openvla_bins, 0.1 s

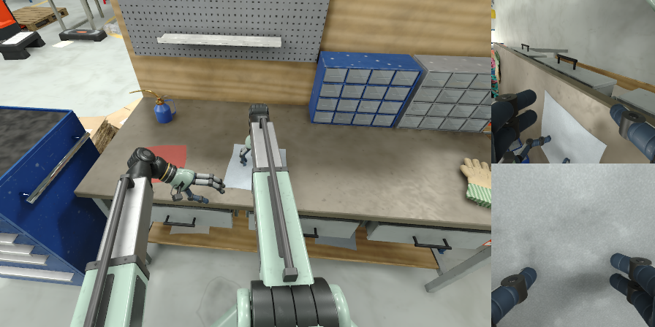R 43 -4 1005, -1 70 72, -99 -12 10, 75, tips 0 -47 145, 12 46 146, -12 46 146. L -110 103 801, 77 45 46, -64 53 56, 76, tips 0 47 145, 12 -46 147, -12 -46 147. Camera 1549, 0 -69 -72

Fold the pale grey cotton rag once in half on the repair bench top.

128 129 129 128 128 128 154 128 128 128 128 128 128 128 128 128 128 128 128 128 128 128 155 128 128 128 128 128 128 128 128 128
